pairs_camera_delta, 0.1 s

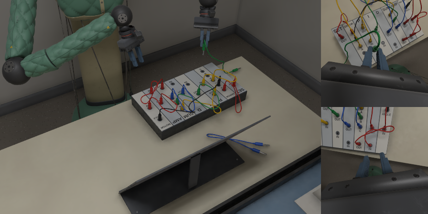R -98 -198 1503, 29 83 49, -62 55 -57, 29. L 201 -288 1589, -8 99 14, -99 -9 9, 13. Camera 1938, 0 -72 -70

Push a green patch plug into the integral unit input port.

R: position x=+0 y=+0 z=+1 | L: position x=-39 y=+44 z=-6 rotation rx=-0.1 ry=+0.1 rz=+0.1 grip=-13
